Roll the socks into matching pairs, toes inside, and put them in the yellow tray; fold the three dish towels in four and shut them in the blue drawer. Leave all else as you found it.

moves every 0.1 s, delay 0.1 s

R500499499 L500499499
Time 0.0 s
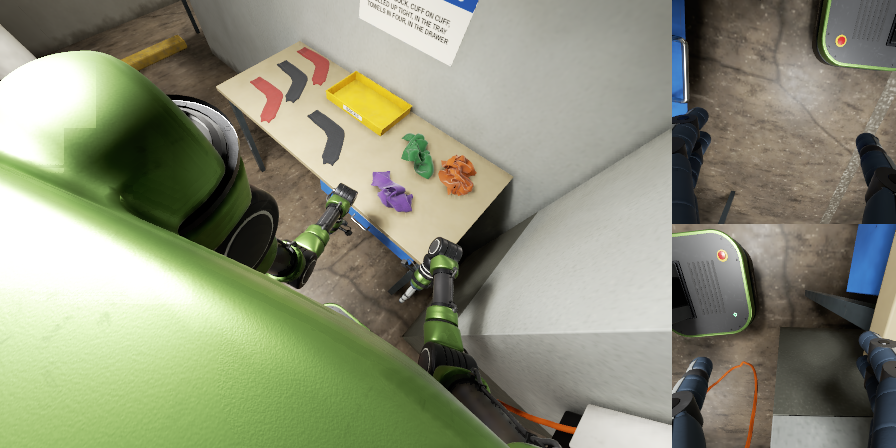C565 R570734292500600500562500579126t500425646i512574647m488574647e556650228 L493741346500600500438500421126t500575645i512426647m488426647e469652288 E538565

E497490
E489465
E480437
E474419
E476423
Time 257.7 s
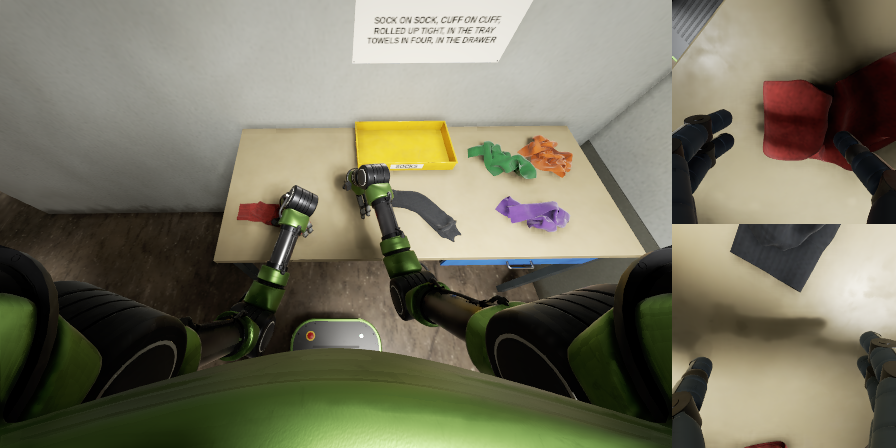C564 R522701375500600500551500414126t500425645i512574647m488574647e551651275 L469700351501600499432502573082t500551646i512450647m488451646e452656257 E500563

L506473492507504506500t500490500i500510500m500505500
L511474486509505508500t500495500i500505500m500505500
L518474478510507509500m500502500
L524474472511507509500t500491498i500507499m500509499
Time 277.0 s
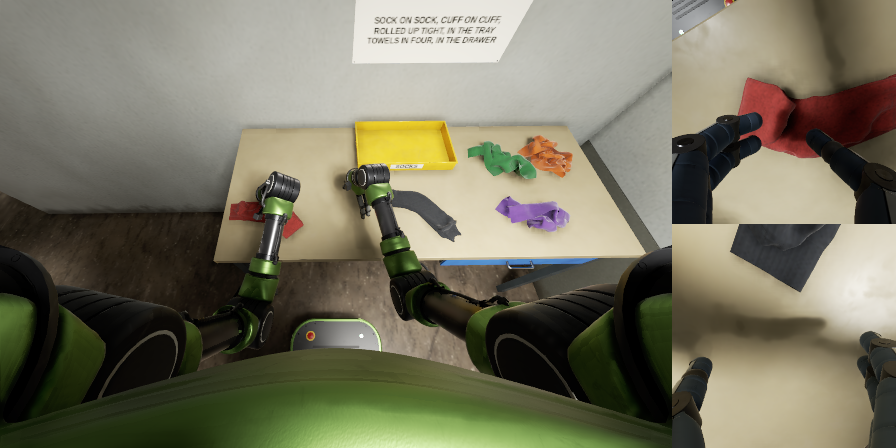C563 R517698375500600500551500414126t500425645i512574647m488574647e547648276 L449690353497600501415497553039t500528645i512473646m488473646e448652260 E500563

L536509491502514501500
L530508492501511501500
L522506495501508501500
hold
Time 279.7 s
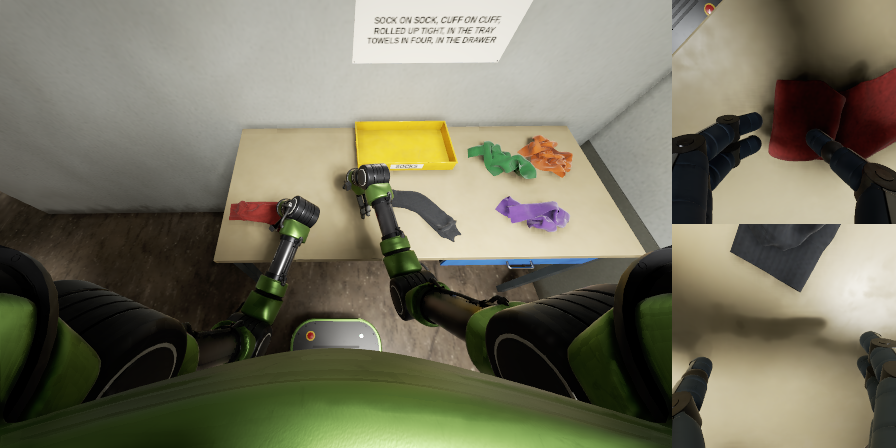C564 R522701375500600500551500414126t500425645i512574647m488574647e551651275 L464704349492599507429489570039t500528645i512473646m488473646e451656251 E500563

L500514499
L500513499
L500510499
hold
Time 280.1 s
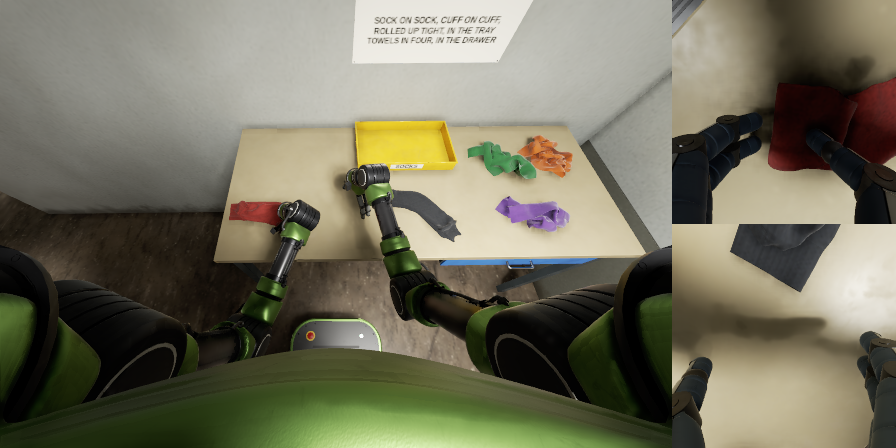C564 R522701375500600500551500414126t500425645i512574647m488574647e551651275 L464708349492599508429489570039t500528645i512473646m488473646e450656251 E500563

hold
hold
L500501500501500501500t500496500i500504500m500504500
L499500500i500505500
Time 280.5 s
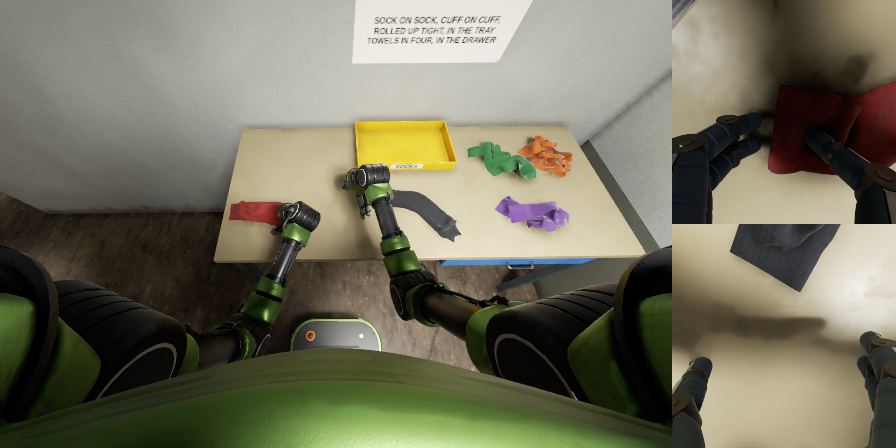C564 R522701375500600500551500414126t500425645i512574647m488574647e551651275 L464710349492599508429488570039t500529645i512473646m488473646e450656251 E500563

L498500501502500502500t500496500m500504500
L497500501502500502500t500496500i500505500m500504500
L497500501502500502500t500496500i500505500m500504500
L498500501502500502500t500496500m500504500
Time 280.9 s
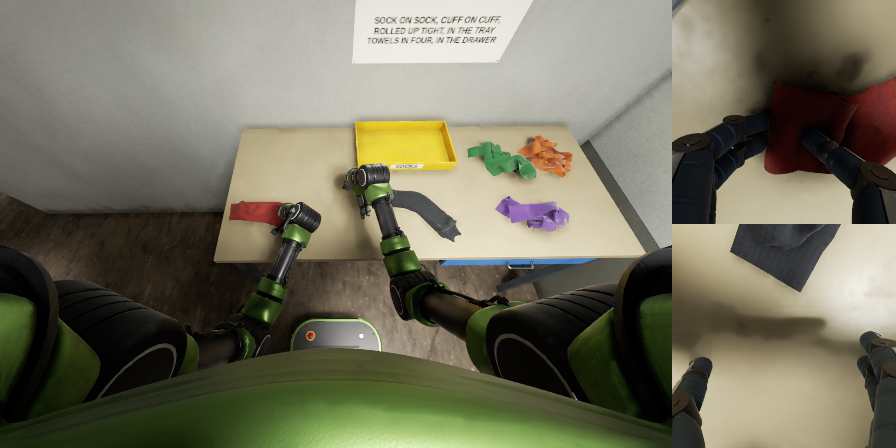C564 R522701375500600500551500414126t500425645i512574647m488574647e551651275 L463710350490599511430485570027t500523645i512479646m488478646e450656251 E500563

L498500502502500502500t500496500i500505500m500504500
L498501502502500502500t500496500i500505500m500504500
L497501502502500503500t500496500m500504500
L497501502503500503500t500496500i500505500m500504500
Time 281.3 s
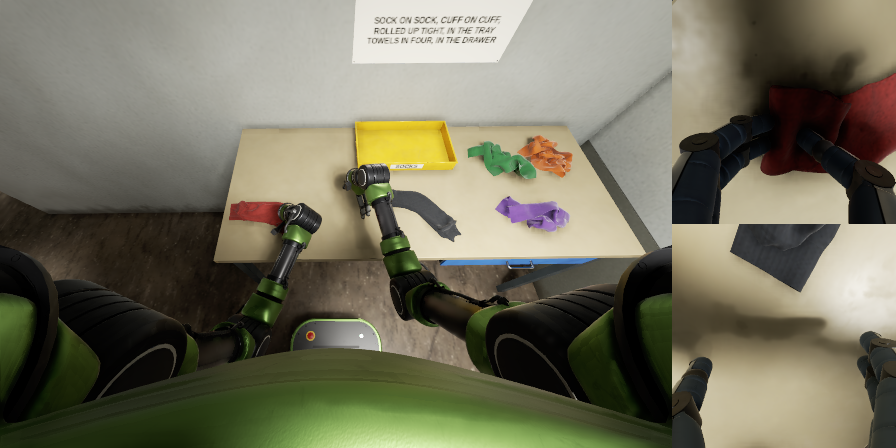C564 R522701375500600500551500414126t500425645i512574647m488574647e551651275 L462710351488598512430482569019t500519645i512484646m488482646e450656251 E500563

L498500502503501503500t500496500i500505500m500504500
L498500501503501503500i500505500m500504500
L498500501503500503500t500497501i500505500m500504500
L497500501503500503500t500497501i500505500m500504500
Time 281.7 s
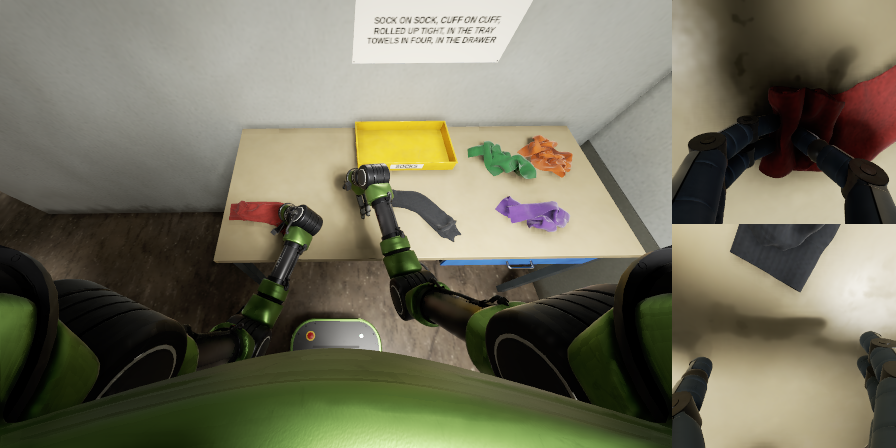C564 R522701375500600500551500414126t500425645i512574647m488574647e551651275 L461710351485598515431478569011t500515645i512489647m488486646e450656250 E500563

L497499502504500504500t500496500i500505500m500505500
Lt500495500i500506500m500505500
L498500501503500503500t500494500i500506500m500505500
Lt500497500i500507499m500506500
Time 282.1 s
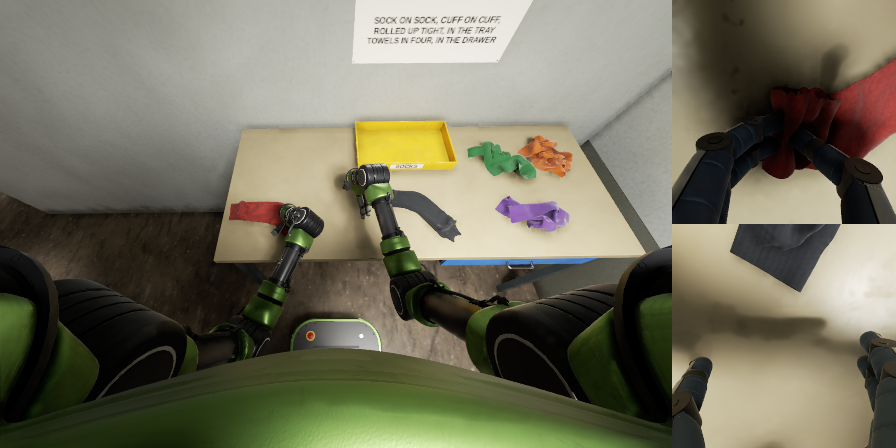C564 R522701375500600500551500414126t500425645i512574647m488574647e551651275 L460710352481596519432473568005t500513646i512491648m488489647e450656250 E500563

Lt500499499i500508498m500507499
Li500505498m500508499
Lm500508498
Lm500505499
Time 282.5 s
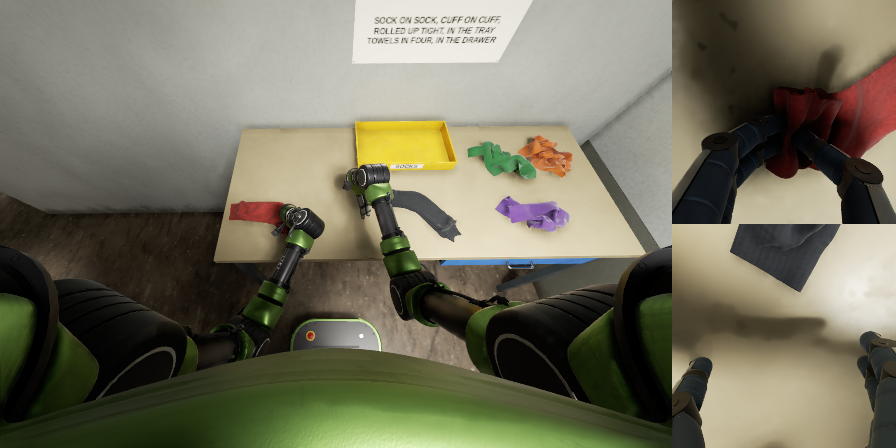C564 R522701375500600500551500414126t500425645i512574647m488574647e551651276 L460710352480596520432472568005t500515647i512494648m488493648e450656249 E500563

Lt500488495i500510496m500508496
Lt500479490i500517492m500514492
Lt500473486i500522489m500519489
Li500521489
hold
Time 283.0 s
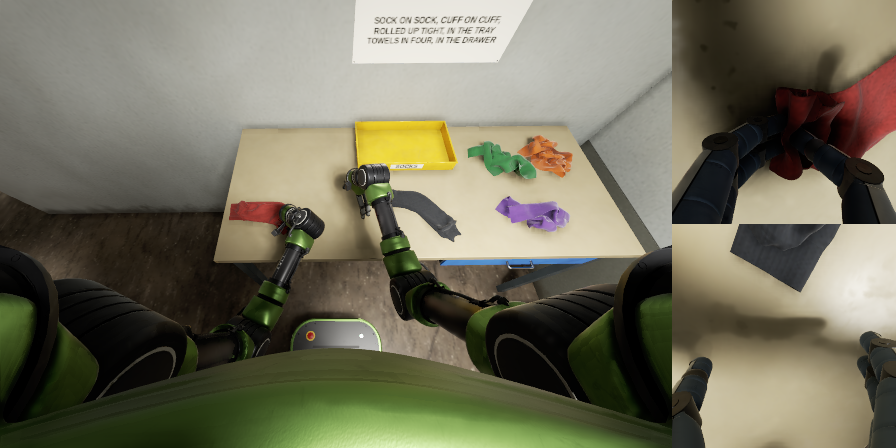C564 R522701375500600500551500414126t500425645i512574647m488574647e551651275 L460710352480596520432472568001t500512645i512495648m488495647e450656249 E500563

Lt500476488
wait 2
L500496500498500498500
L499493501496499495500
L497489502493499492500
L496487503490498489500
L495486503487498487500
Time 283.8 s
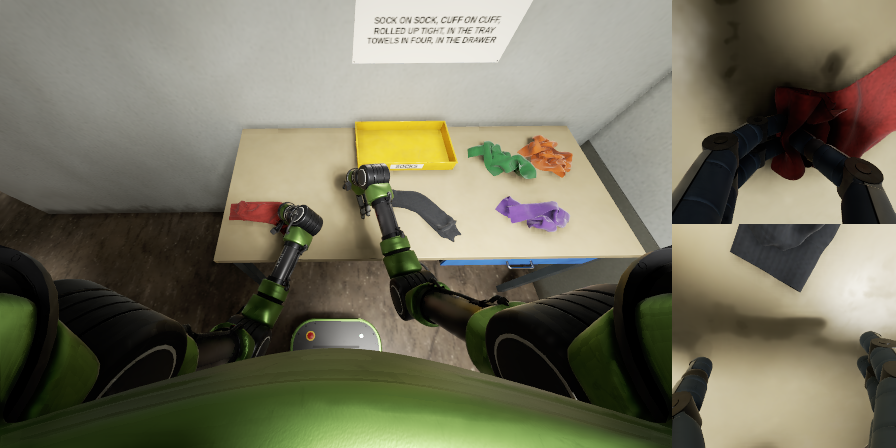C564 R522701375500600500551500414126t500425645i512574647m488574647e551651275 L460708353483597517431476568001t500512645i512495648m488495647e450656251 E500563

L495486504486497485500
L494488504485496484500
L494489504485496483500
L494490504485496483500
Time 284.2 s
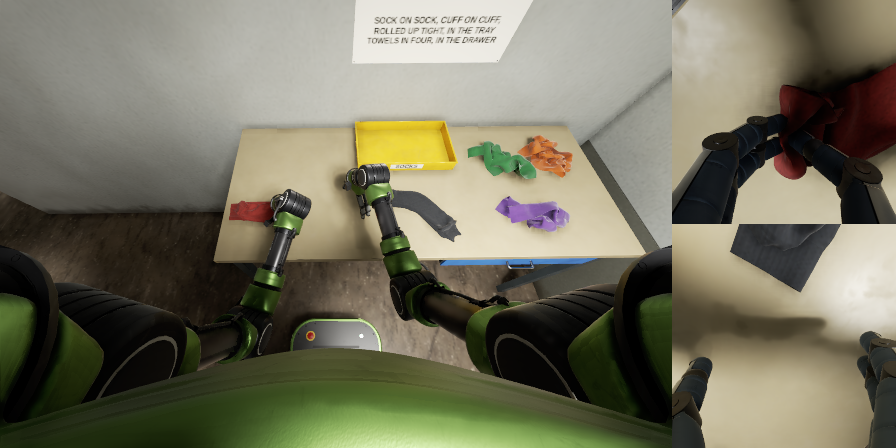C564 R522701375500600500551500414126t500425645i512574647m488574647e551651275 L459704353498600502427497568000t500511645i512494648m488494647e451656257 E500563

L494491505486496483500
L494493505486496483500
L493494505486495482500
L492496505486495482500
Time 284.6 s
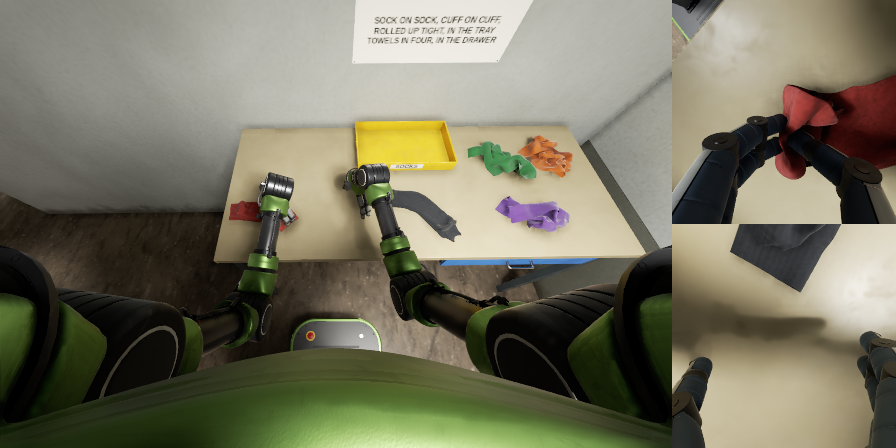C563 R517698375500600500551500414126t500425645i512574647m488574647e547648276 L453699355519597485425524562000t500511645i512494648m488494647e446651267 E500563

L492498505486495482500
L491499505486495482500
L491500506487495482500
L490500506487494482500
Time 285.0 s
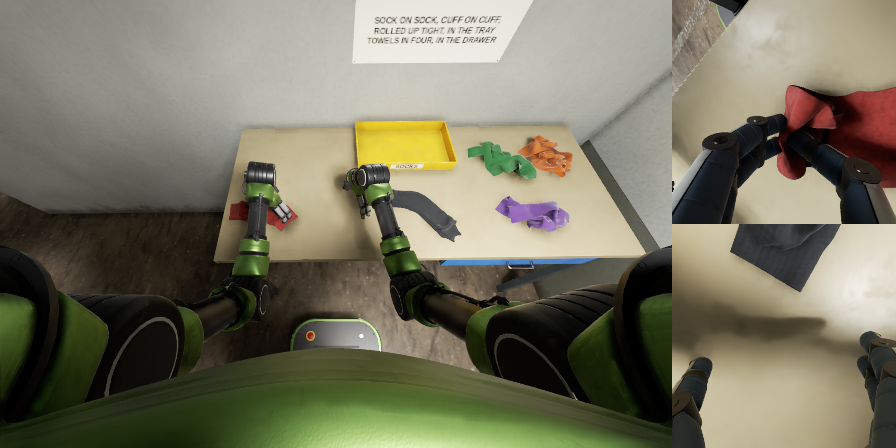C563 R518698375500600500551500414126t500425645i512574647m488574647e547648276 L451699356536590474428544554000t500510644i512494648m488494647e444649274 E500563

L490501506488494481500
L489501506488494481500t500479489
L489501506488494481500
L488503507488493482500
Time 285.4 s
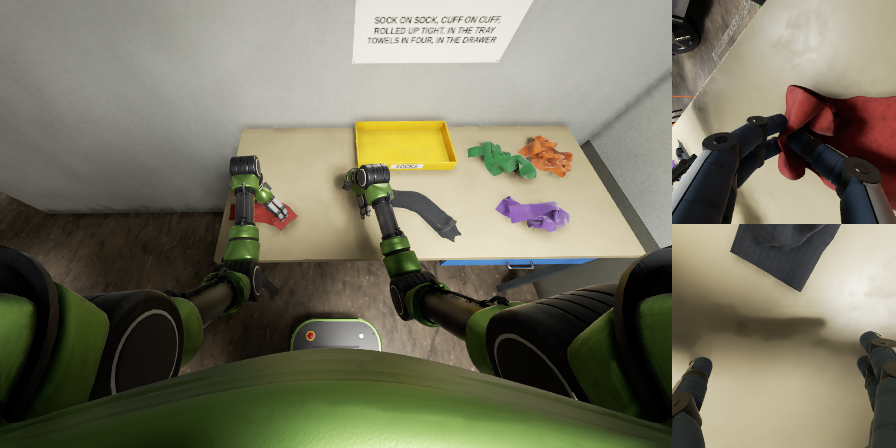C563 R518698375500600500551500414126t500425645i512574647m488574647e547648275 L449699358554576465436564542000t500510644i512494648m488494647e440645283 E500563

L488506507489493482500
L489509506491493485500
L492510503494495488500
L495510501496496493500
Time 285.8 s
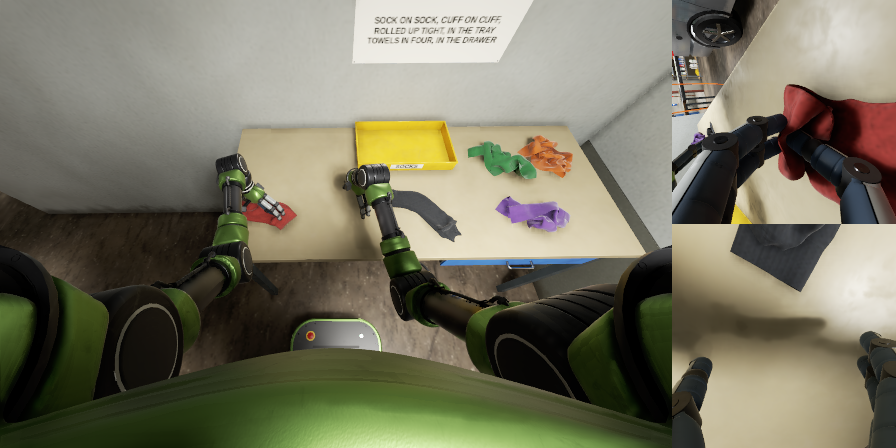C563 R518698375500600500551500414126t500425645i512574647m488574647e547648275 L445700360570560461448580529000t500510644i512494648m488494647e434640293 E500563

L498509500
hold
hold
hold
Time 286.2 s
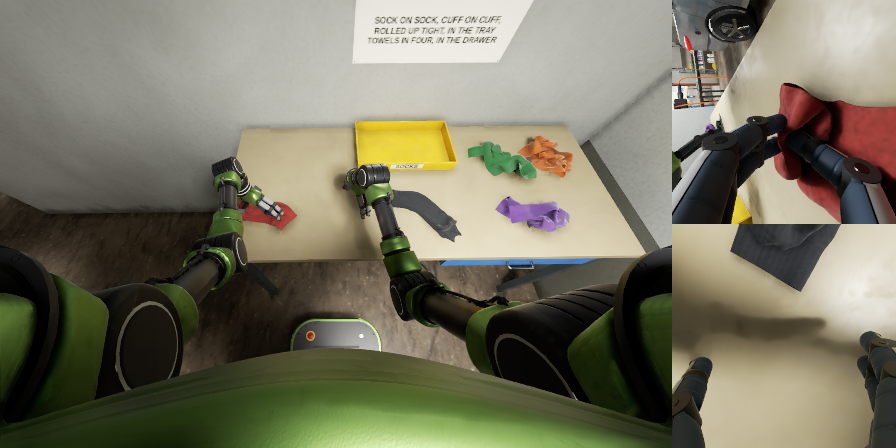C563 R518698375500600500551500414126t500425645i512574647m488574647e547648275 L444703360575554461452584524000t500510644i512494648m488493647e431637296 E500563

hold
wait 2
L502499498504500507500
L503498497507500513500t500483492i500518491m500516492
L505498496510500519500t500491497i500507495m500507496
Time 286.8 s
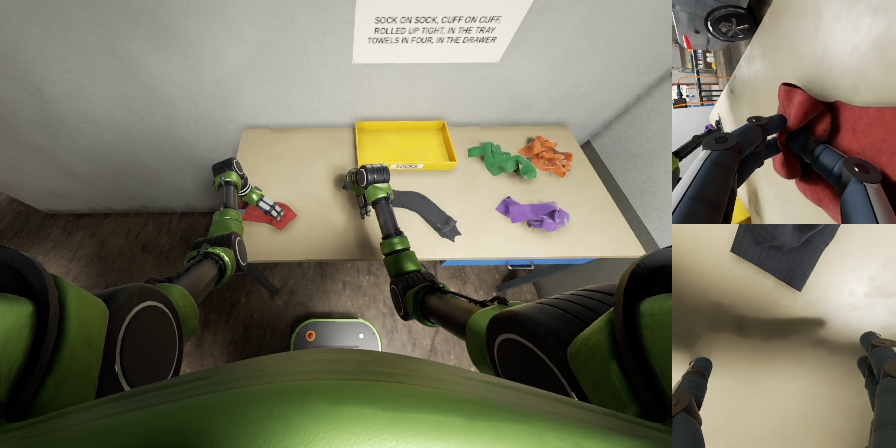C563 R518698375500600500551500414126t500425645i512574647m488574647e547648275 L444703361575555462451584525000t500510644i512494648m488493647e431637296 E500563

L505496496511500521500t500500501i500497498m500498499
L505497497511500521500t500502501i500495498m500496499
L504498498510500520500t500503502i500496499
L504499498510500520500t500502501
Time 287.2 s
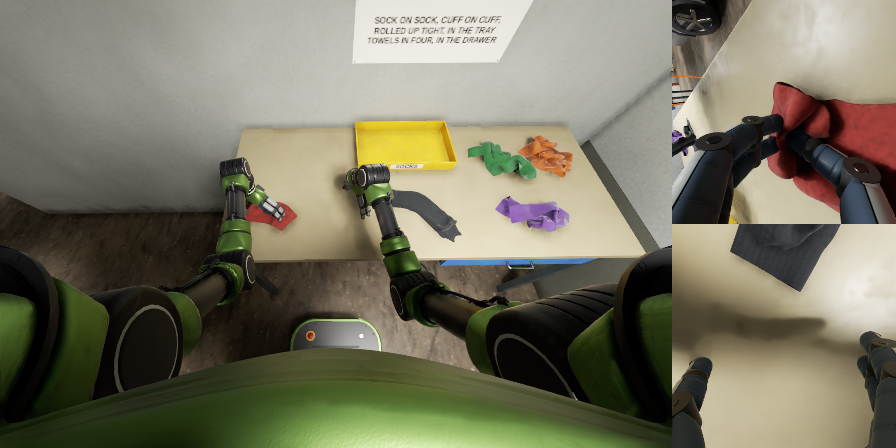C563 R518698375500600500551500414126t500425645i512574647m488574647e547648275 L445703360561573469435569533003t500511645i512490647m488490647e437643286 E500563

L504500498510500520500i500499500m500499499
L504500497510500520500m500500499
L503500497510500520500i500501500m500501500
L503500497511500520500
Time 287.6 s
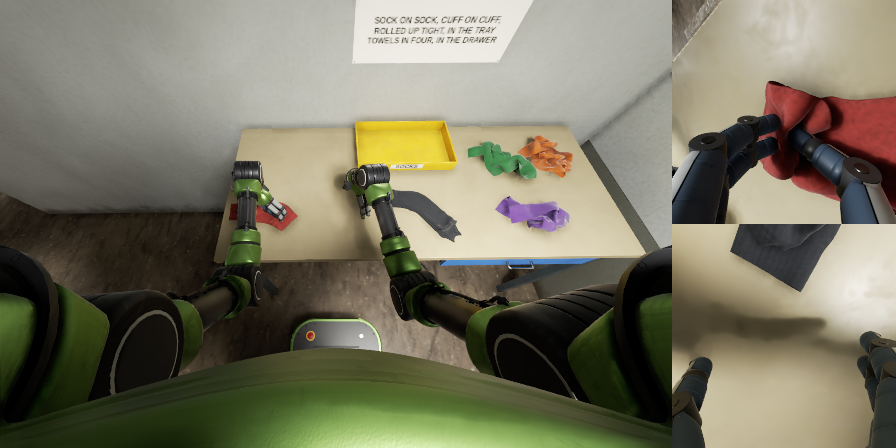C563 R518698375500600500551500414126t500425645i512574647m488574647e547648275 L445704360544587477422549539007t500512646i512488647m488488646e442647279 E500563

L504500497511500520500
L504501497511501520500t500499500
L505501497510501520500
L504501497510500520500
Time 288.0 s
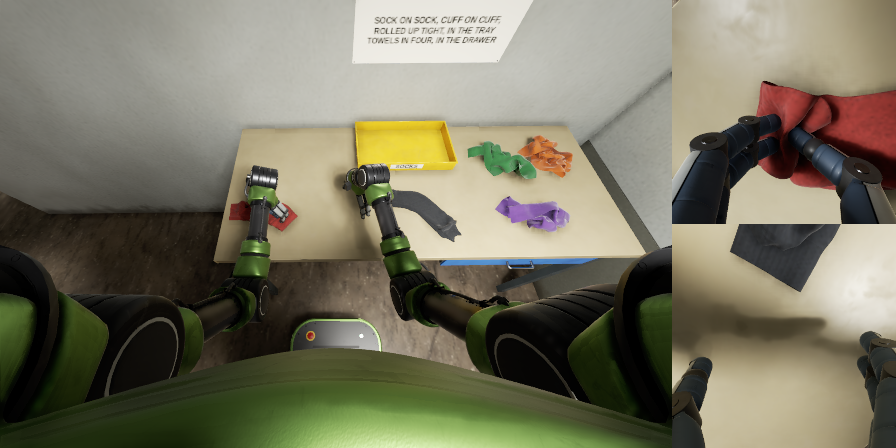C563 R518698375500600500551500414126t500425645i512574647m488574647e547648276 L446704360524596488414527544006t500513646i512489647m488489647e445650272 E500563

L504501497510500519500
L503500498508500514500
Lt500500499m500501500
hold
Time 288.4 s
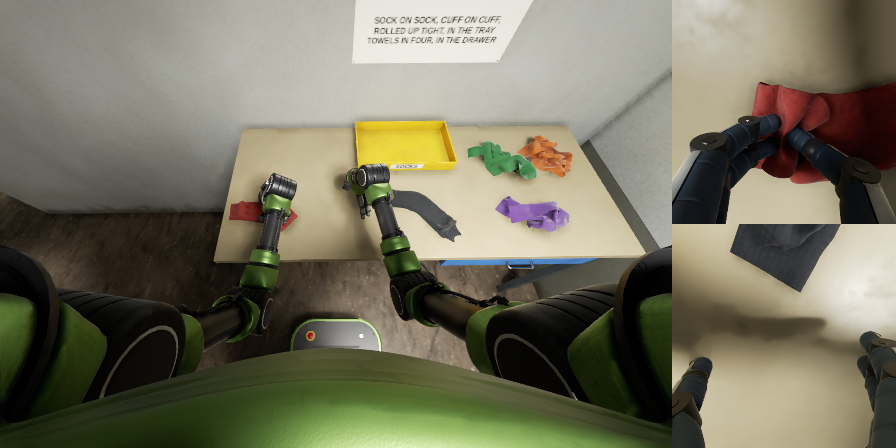C564 R522701375500600500551500414126t500425645i512574647m488574647e551651275 L451707360503600499412503547006t500512646i512489647m488489647e452654266 E500563

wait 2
Lt500499500
hold
Lt500508500i500491500m500491500
L499500500500500501500t500519500i500480500m500480500
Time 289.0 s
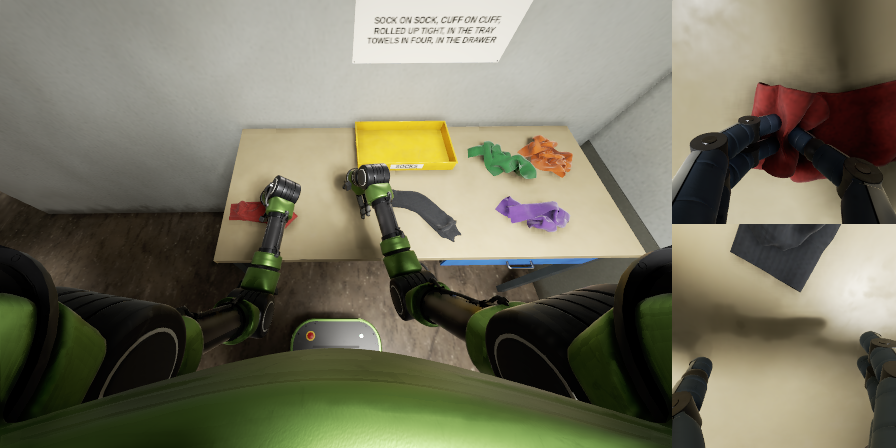C563 R518698375500600500551500414126t500425645i512574647m488574647e547648276 L447705359501600500411501546006t500512645i512489647m488489647e448651266 E500563

L498500500t500521499i500474499m500474499
L497500501t500514500i500476498m500476499
L497499501501500501500t500505500i500486499m500483499
L496499501i500500501m500497500
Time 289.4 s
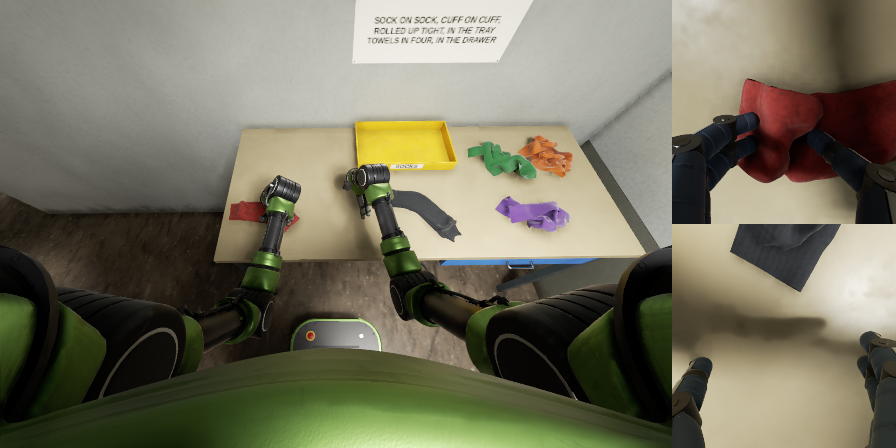C563 R518698375500600500551500414126t500425645i512574647m488574647e547648276 L446705359501600500411501546048t500532645i512467646m488467646e448651266 E500563

L497499501501500502500i500506501m500506501
L496499501i500507501m500508501
L497499501501500502500i500505500m500507500
L497499501m500504500
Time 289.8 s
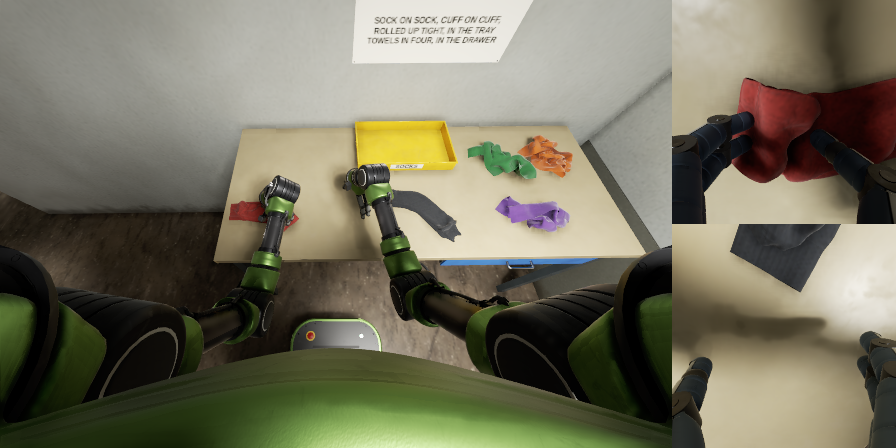C563 R517698375500600500551500414126t500425645i512574647m488574647e547648276 L445705360499600500411499546049t500532645i512467646m488465646e448651266 E500563

L497499501m500502500
L497499501501500501500
L496499501
L496499501501500502500
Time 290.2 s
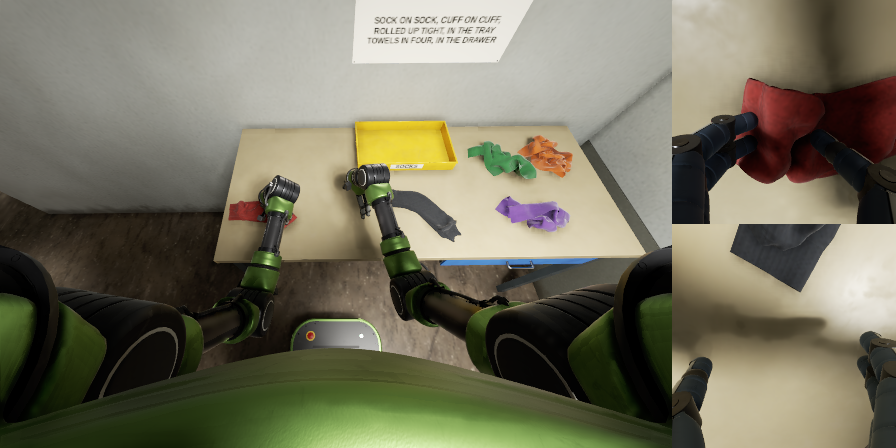C563 R517698375500600500551500414126t500425645i512574647m488574647e547648276 L444705361498600501411498546046t500532645i512469646m488469646e448651266 E500563

hold
L497499501
hold
L498499500
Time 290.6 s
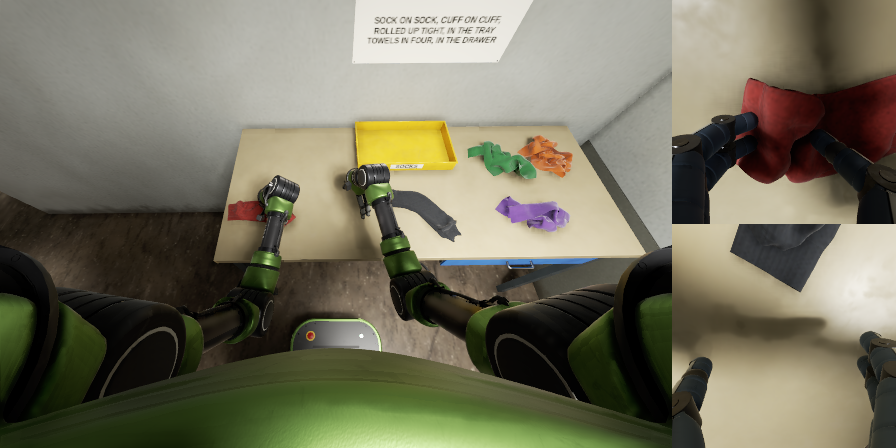C563 R518698375500600500551500414126t500425645i512574647m488574647e547648276 L443705361496600502411496546046t500532645i512469646m488469646e448651266 E500563

hold
hold
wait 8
L500495499
L500491499
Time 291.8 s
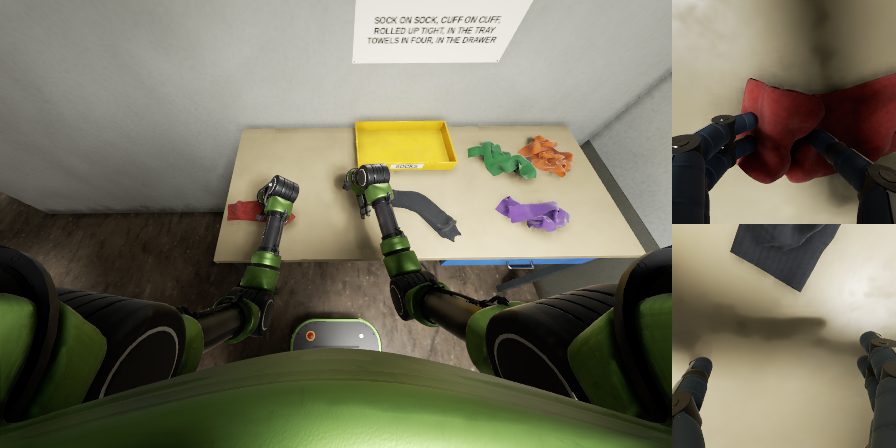C563 R518698375500600500551500414126t500425645i512574647m488574647e547648276 L442704361496600502411496546046t500532645i512469646m488469646e448651266 E500563

L500488499499500499500
L499487499499500498500
L499486500
L500487500499500498500
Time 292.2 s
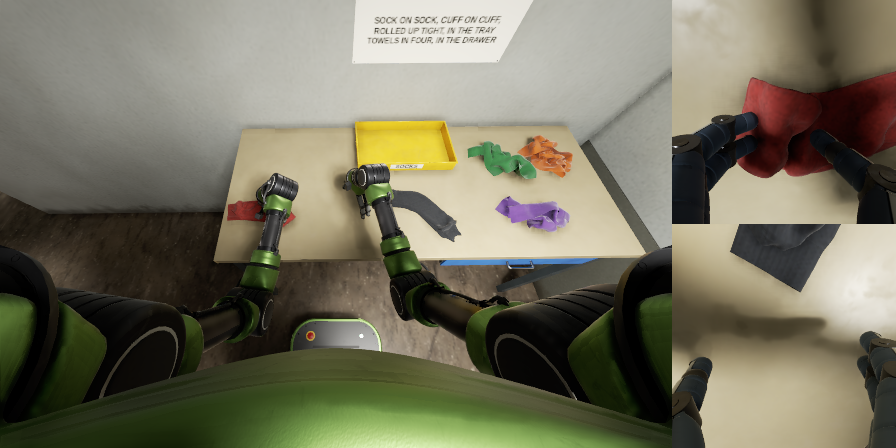C563 R518698375500600500551500414126t500425645i512574647m488574647e547648276 L442702361497600501411497546046t500532645i512469646m488469646e447651267 E500563

L500487500499500498500
L500487499
L503489497500500500500
L507492495501500501500
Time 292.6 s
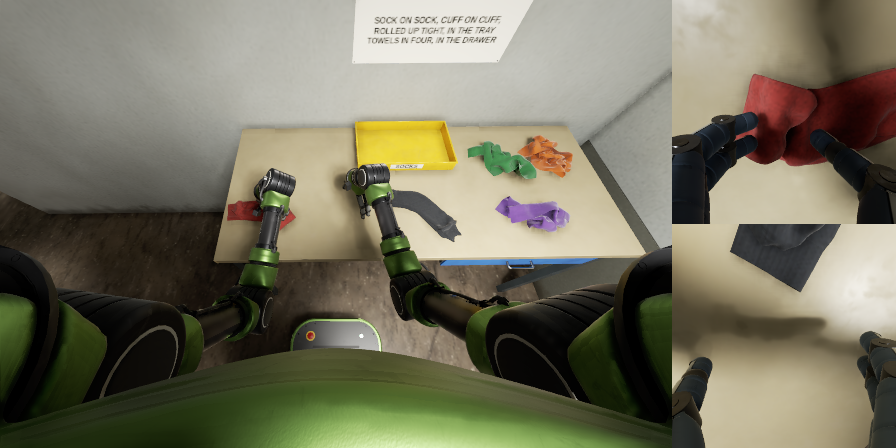C563 R518698375500600500551500414126t500425645i512574647m488574647e547648276 L442698362499600500411499546046t500532645i512469646m488469646e447651268 E500563

L510495493502500503500
L512496493502500504500
L512497493502500504500
L512496494502500504500
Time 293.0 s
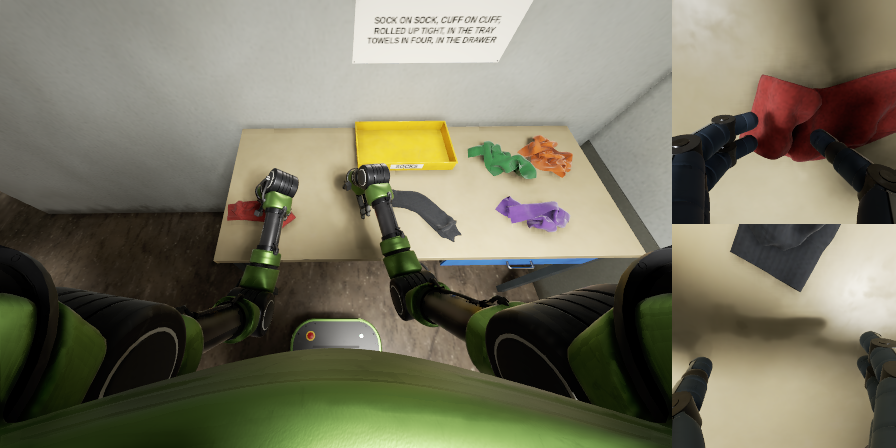C563 R518698375500600500551500414126t500425645i512574647m488574647e547648275 L444696360497600502411496546046t500532645i512469646m488469646e448651266 E500563

L512496493502500504500
L512497493502500504500
hold
L505499496
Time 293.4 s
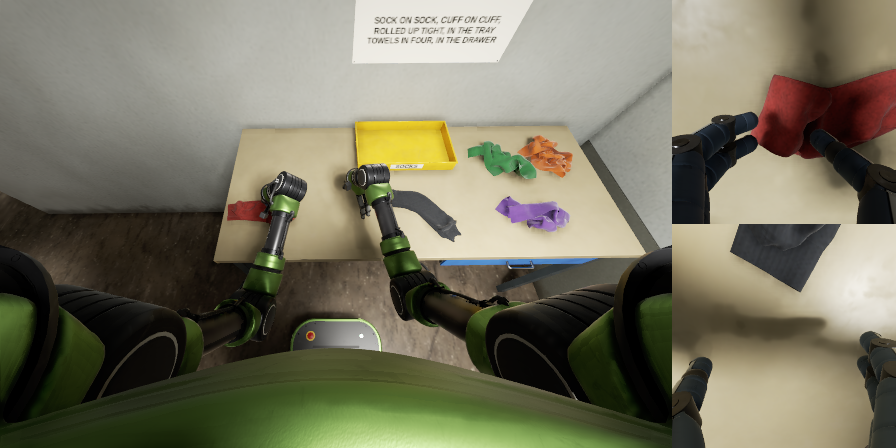C564 R522701375500600500551500414126t500425645i512574647m488574647e551651275 L453697359493600504412492546046t500532645i512469646m488469646e453654265 E500563

hold
L501499499
hold
hold
L501500499500503501500
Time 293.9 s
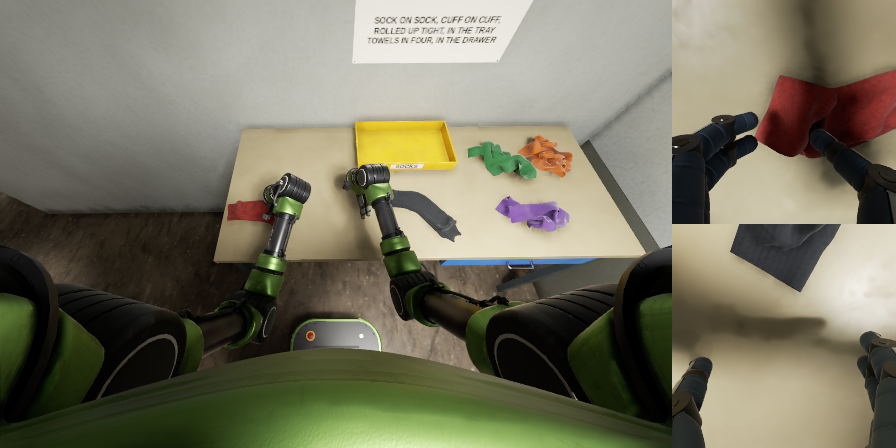C563 R517698375500600500551500414126t500425645i512574647m488574647e547648276 L449695358491600505412490546046t500532645i512469646m488469646e449652264 E500563

L502501498501506501500
L503502497502510502500
L504502496503513503500
L504503496503515504500
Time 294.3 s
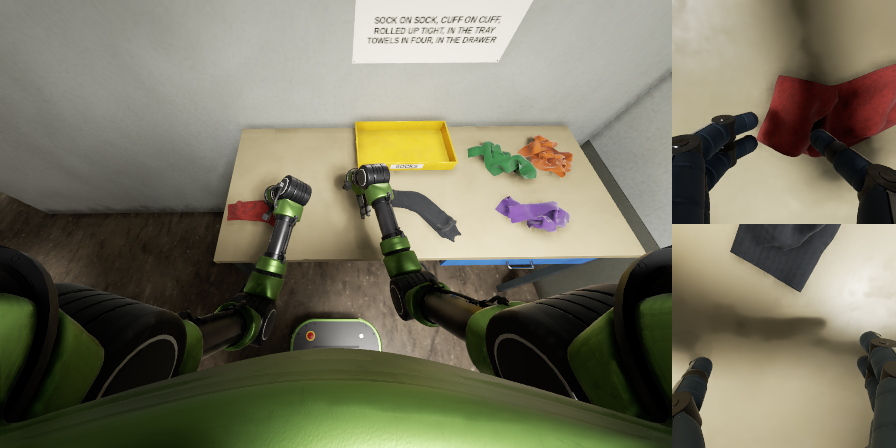C564 R522701375500600500551500414126t500425645i512574647m488574647e551651275 L454698358490599506415489552046t500532645i512469646m488469646e453655263 E500563

L504503495503516504500
L504503496503515504500
L504503497502512503500
L503501498
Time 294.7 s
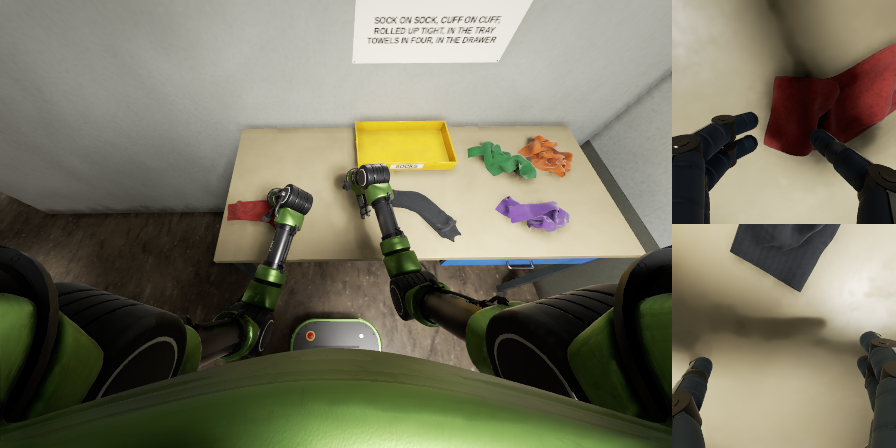C564 R522701375500600500551500414126t500425645i512574647m488574647e551651275 L456699357487599511425483565046t500532645i512469646m488469646e452656258 E500563

L502501498501504501500
hold
hold
hold
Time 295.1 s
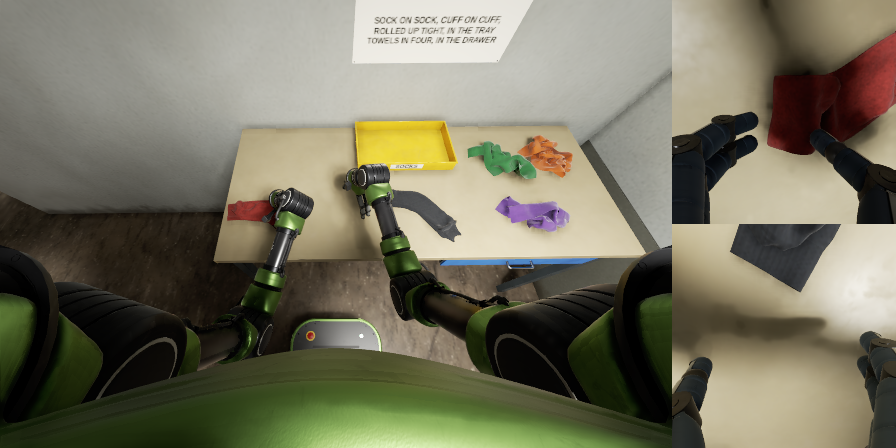C564 R522701375500600500551500414126t500425645i512574647m488574647e551651275 L456699357487598512429482568046t500532645i512469646m488469646e451656255 E500563

L500503499t500496500i500504500m500504500
L500507499500500499500t500494499m500504499
L500511499t500497500i500503500m500503500
L500512499499500499500t500494499i500505499m500505499
L500512499t500487497i500510498m500510498
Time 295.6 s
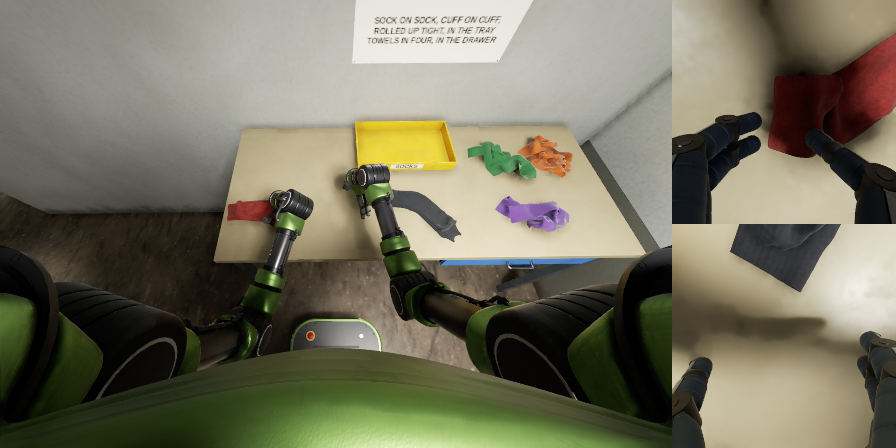C564 R522701375500600500551500414126t500425645i512574647m488574647e551651275 L456701357487598513429482568038t500528645i512472646m488472646e451656255 E500563

L500512500t500501500i500500501m500500501
L500512500t500505501i500497501m500497501
L500512500500500499500
L500512499
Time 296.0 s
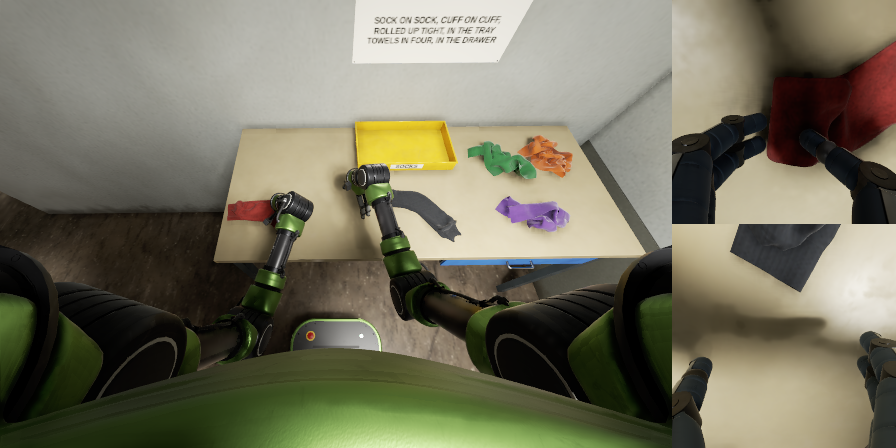C563 R517698375500600500551500414126t500425645i512574647m488574647e547648276 L451703357488599512428483568035t500526645i512474647m488474646e447653255 E500563

L500512499499500499500
L500509499
L500505499
hold
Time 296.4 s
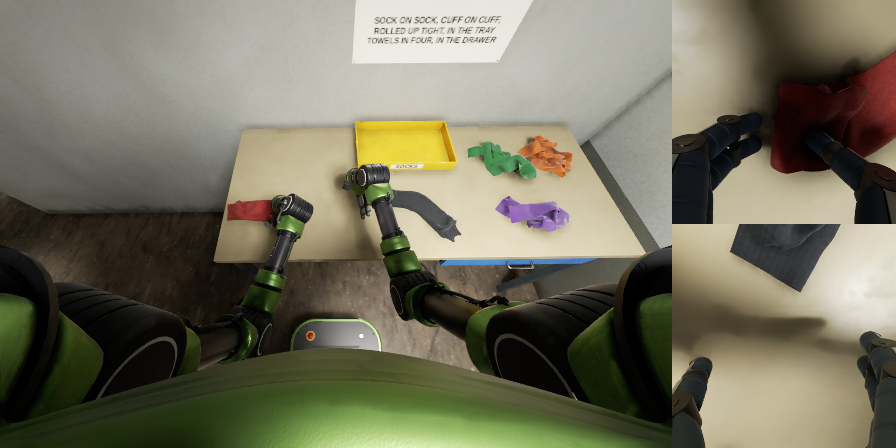C564 R522701375500600500551500414126t500425645i512574647m488574647e551651275 L456709357489599511429484568038t500529645i512473647m488473646e451656256 E500563

hold
L499501499501500501500t500496500i500504500m500504500
L499500500502500502500i500505500m500505500
L498500501502500502500t500496500i500505500
L498500501502500503500t500496500i500505500m500505500
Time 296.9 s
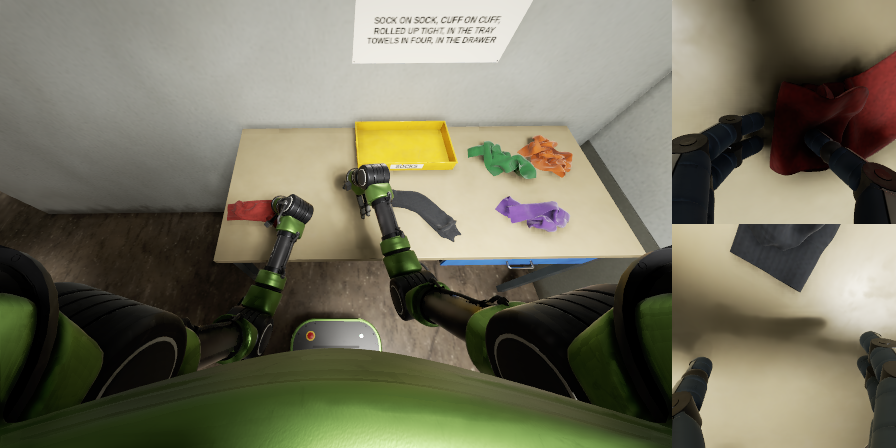C564 R522701375500600500551500414126t500425645i512574647m488574647e551651275 L456709357488599512429483568034t500527645i512475647m488475646e451656256 E500563

L498500501503500503500t500496500i500505500m500505500
L498501501503500503500t500496500i500505500m500505500
L498501501503500503500t500496500i500505500m500505500
L497501501503500503500t500496500i500505500m500505500
